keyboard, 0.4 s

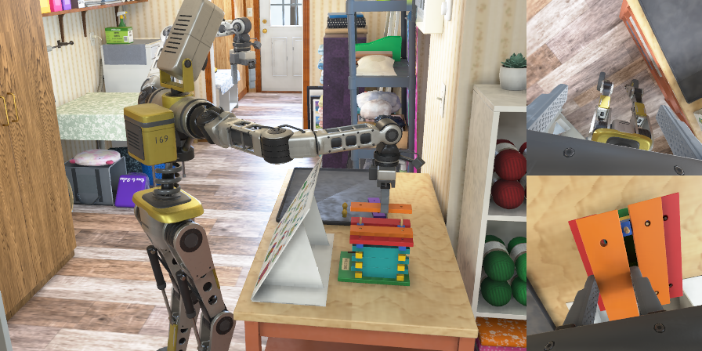R 317 611 1448, 0 100 0, -18 0 -98, 39. L -85 393 2152, 0 100 0, 57 0 -82, 110. Base. Camera 797, -1 34 94, 100 3 0

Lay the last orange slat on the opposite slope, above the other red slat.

R> d1 f21 w1 x10
